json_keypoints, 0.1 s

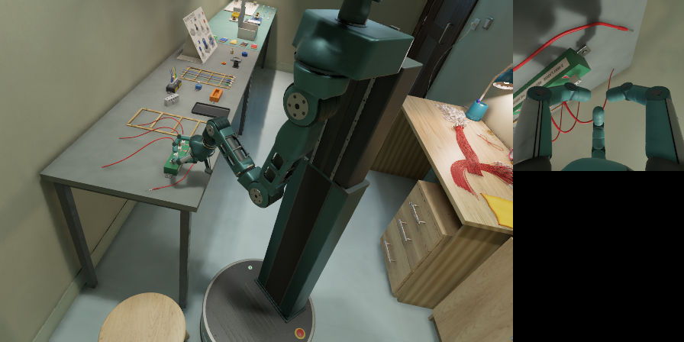R 222 -432 895, 61 -56 -56, 66 -3 75, 26, tips 0 -21 137, 18 11 137, -18 11 136. Base. Camera 619 427 1620, -54 -56 -62, -79 58 16
{"arm": {"points": [148.3, -364.5, 961.6, 206.9, -430.9, 877.3, 237.0, -432.2, 911.8], "thumb": [0.0, -21.1, 136.6], "index": [18.4, 10.6, 136.6], "middle": [-18.3, 10.6, 136.4]}, "base": [0.0, 0.0, 0.000]}

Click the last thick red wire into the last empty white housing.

{"arm": {"points": [159.9, -371.0, 966.8, 219.0, -428.1, 876.3, 253.5, -421.9, 906.9], "thumb": [0.0, -21.0, 136.6], "index": [17.6, 10.0, 136.2], "middle": [-18.3, 10.8, 135.9]}, "base": [-0.2, 0.0, 0.000]}
